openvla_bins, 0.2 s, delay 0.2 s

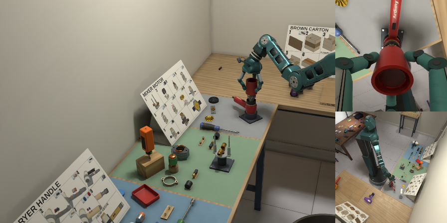R 424 -125 1971, 8 85 52, 99 -12 4, 53, tips 0 -33 152, 31 18 152, -30 17 152. Base. Camera 1134, -8 -85 -52

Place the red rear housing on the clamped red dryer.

129 136 133 128 128 128 66 128 128 128 128 128 128 128 128 128 128 128 128
